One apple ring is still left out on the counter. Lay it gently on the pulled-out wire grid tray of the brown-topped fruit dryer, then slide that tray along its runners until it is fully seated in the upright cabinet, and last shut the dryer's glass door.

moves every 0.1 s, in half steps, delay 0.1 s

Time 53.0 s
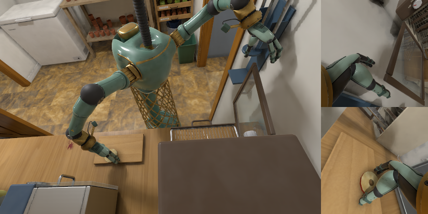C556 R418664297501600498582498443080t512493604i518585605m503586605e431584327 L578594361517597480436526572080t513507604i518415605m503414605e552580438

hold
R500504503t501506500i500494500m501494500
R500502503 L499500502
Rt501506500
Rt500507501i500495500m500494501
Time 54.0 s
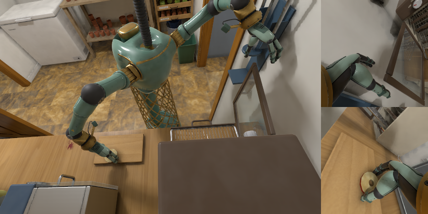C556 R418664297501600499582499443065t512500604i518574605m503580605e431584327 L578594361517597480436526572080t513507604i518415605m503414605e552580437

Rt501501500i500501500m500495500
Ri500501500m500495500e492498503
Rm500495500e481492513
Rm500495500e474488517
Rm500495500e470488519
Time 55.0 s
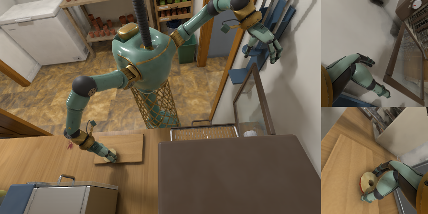C556 R418660297501600499582499443061t513500604i518573605m503574605e425580332 L577594360517597480436526572080t513507604i518415605m503414605e552580437

R546434511t500503501m500499500
R575446515498496499500
R590456518498494499500
R596462518501494498500
R597466516501494498500
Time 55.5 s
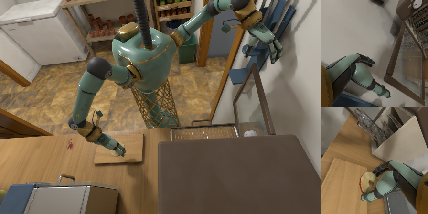C556 R435645300500600499584499446061t512500605i518573605m503575605e441570340 L578594360517597480436526572080t513507604i518415605m503414605e552580437

R597466516501494498500
R599466518500494497500
R599466518500494497500e559496551
R600468516500494497500e556502549
R603470513500494497500e557508544
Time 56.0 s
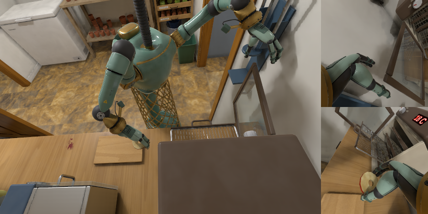C556 R462636304500600499587499450061t512501605i518573605m503575605e460566353 L578594360517597480436526572080t513507604i518415605m503414605e552580437

R604476509500494497500
R605482504500494497500
R603486500500494497500e525512517
R603490497500494497500e506504502
R604492493500494497500e502504489
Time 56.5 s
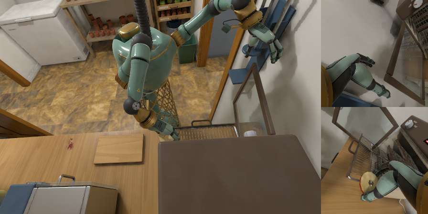C556 R491631305500600499589500455061t512501605i518573605m503575605e473569363 L578594360517597480436526572080t513507604i518415605m503414605e552580437

R606496492500494497500e505510476
R604498490500494497500e511516467
R601500490498494496500e514522459
R587510491498494496500e516526458
R563524494e519530463
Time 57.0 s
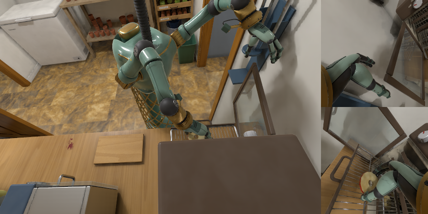C556 R519631303499600500592501460061t512501605i518573605m503575605e475572358 L578594360517597480436526572080t513507604i518415605m503414605e552580437

R535534496
R510540498498500496500
R498534499
R496524499
R496514499
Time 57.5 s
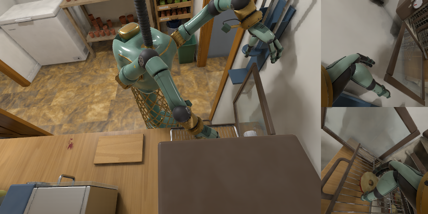C556 R526640302501600499592499461061t512501605i518573605m503575605e478576353 L578594361517597480436526572080t513507604i518415605m503414605e552580438

R497506500
hold
hold
hold
hold
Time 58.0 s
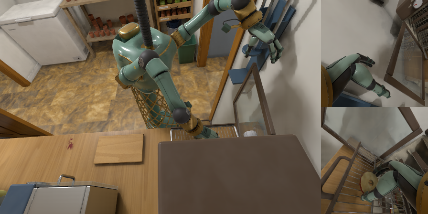C556 R526642301501600499592499461061t512501605i518573605m503575605e478577352 L578594360517597480436526572080t513507604i518415605m503414605e552580438

hold
R493500502
hold
hold
Rt500502500m501499500
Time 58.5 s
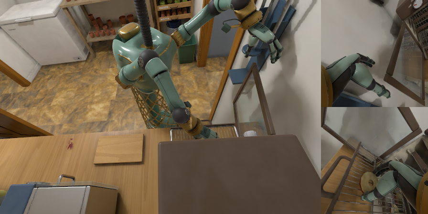C556 R526642302501600499592499461061t512501605i518573605m503575605e478577352 L578594360517597480436526572080t513507604i518415605m503414605e552580438

Rt500501500i500499500m500499500
Rt500499500i500501500m500501500
Rt500498500i500502500m500502500
Rt500497500i500503500m500503500
Rt500496500i500504500m500504500
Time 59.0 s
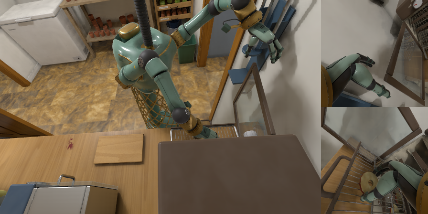C556 R526642302501600499592499461064t512499605i518574605m503576605e478577352 L578594360517597480436526572080t513507604i518415605m503414605e552580438

Rt500493499i500510500m500509500
Rt500496500
Ri500507500m500506500
hold
hold
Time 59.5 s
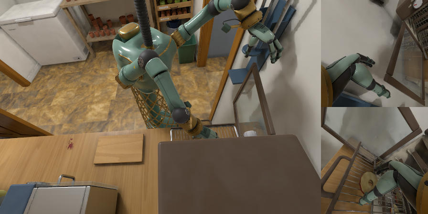C556 R526642302501600499592499461080t512493604i518586605m503585605e478577352 L578594360517597480436526572080t513507604i518415605m503414605e552580438

R496498502
hold
R496488502
R496474502
R492466512
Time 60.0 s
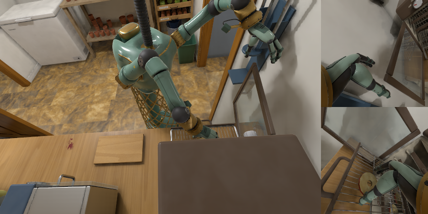C556 R526640302501600499592499461080t512493604i518586605m503585605e478576353 L578594360517597480436526572080t513507604i518415605m503414605e552580438

R483466528500498497500e486478519
R471478552500498494500e465462525
R461494575498498493500e451456537
R458504591498496493500e448460545
R461508599498496493500e443466541
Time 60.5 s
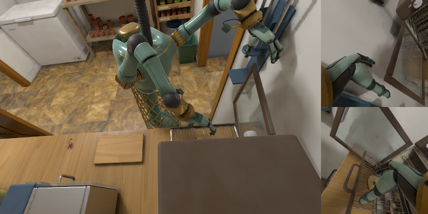C556 R520634315505600497593494463080t512493604i518586605m503585605e470568361 L578594361517597480436526572080t513507604i518415605m503414605e552580438

R472510590498496493500e443474519
R483516571500498494500e426484460
R492518557500498494500e413504400
R493524544500496494500e426534369
R492540527498498493500e465558373
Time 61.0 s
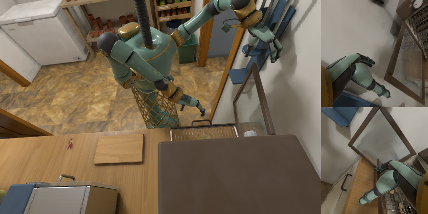C556 R516637335511599495593488466080t512493604i518586605m503585605e449562357 L578594361516597480436526572080t513507604i518415605m503414605e552580437

R497546513498500493500
R500542506500500494500
R499530504500500497500
R497514503
hold
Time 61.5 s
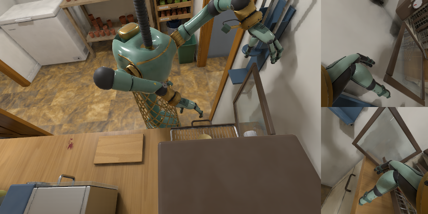C556 R516647337516599494593483466080t512493604i518586605m503585605e444574334 L578594360517597480436526572080t513507604i518415605m503414605e552580437

hold
hold
hold
hold
R500502500
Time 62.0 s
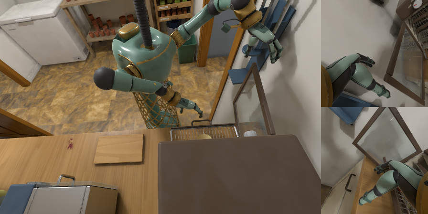C556 R516647337516599494593483466080t512493604i518586605m503585605e445575334 L578594360517597480436526572080t513507604i518415605m503414605e552580437

hold
hold
hold
R498500490498504499500
R497500479498508499500
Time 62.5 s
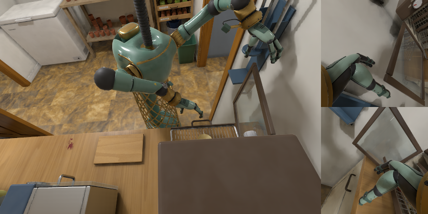C556 R516647337516599494592483466080t512493604i518586605m503585605e445575334 L578594360517597480436526572080t513507604i518415605m503414605e552580437

R499502470500510497500
R500500463500514497500
R502500449498522499500
R504502435497528497500
R505502427497532495500
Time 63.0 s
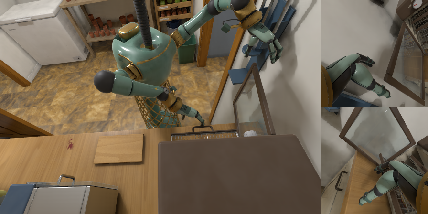C556 R517647326517598491586481453080t512493604i518586605m504585605e444576332 L578594361517597480436526572080t513507604i518415605m503414605e552580437

R505502425497534495500
R505502425495534496500
R505502427495534496500m499501500
R506500436495530496500
R505500446497526497500
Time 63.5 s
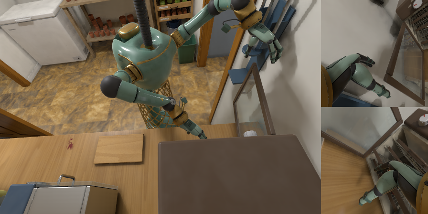C556 R519648305516597483567477429080t512493604i518586605m504585605e448580329 L578594360517597480436526572080t513507604i518415605m503414605e552580437

R504500456497520497500
R502500464497514497500
R498500475498510499500
R497500482
R498500487
